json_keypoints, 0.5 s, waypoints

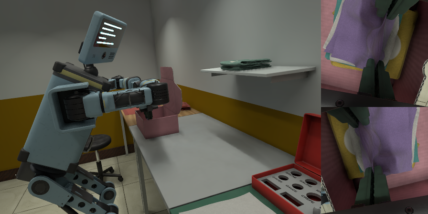R 433 99 91, 8 16 -98, 100 -1 8, 2. L 432 182 90, 9 -15 -98, -100 1 -10, 3. Base. Camera 172 -1108 466, 26 94 -24, 95 -29 -10
{"right": {"points": [423.7, 78.9, 209.4, 421.9, 98.7, 90.6, 444.3, 98.4, 92.3]}, "left": {"points": [420.7, 199.9, 208.2, 420.6, 182.4, 88.9, 443.2, 182.3, 91.1]}, "base": [0.0, 0.0, 0.000]}

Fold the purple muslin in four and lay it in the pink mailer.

{"right": {"points": [418.0, 78.9, 201.3, 416.1, 98.6, 82.5, 436.0, 98.3, 83.9]}, "left": {"points": [414.8, 199.8, 199.9, 414.5, 182.4, 80.7, 434.5, 182.3, 82.4]}, "base": [0.0, -0.1, 0.000]}
